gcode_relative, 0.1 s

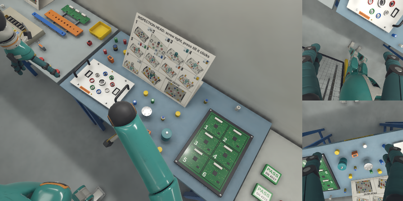R 438 20 202, 0 0 -100, 0 100 0, 126, tips 0 -75 146, 12 74 147, -12 74 147. L 348 434 276, 1 -9 -100, 58 -81 8, 126, tips 0 75 145, 12 -74 147, -12 -74 147. Base. Camera 360 -152 897, 31 29 -90, 72 -70 2

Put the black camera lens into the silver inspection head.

T2 G91 G1 X1.4 Y-2.1 Z-0.1 A-0.2 B0.5 C1.3 S126.1
